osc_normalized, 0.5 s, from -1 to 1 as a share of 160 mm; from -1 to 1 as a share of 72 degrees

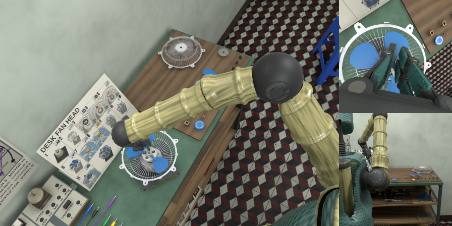R 737 67 194, 18 -31 -93, -61 -78 14, 9. Base. Camera 246 274 1201, 43 -30 -85, -71 -70 -11

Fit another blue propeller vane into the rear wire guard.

[0.002, 0.006, -0.014, 0.000, 0.000, 0.000, 1.00, 0.000, 0.000, 0.000]
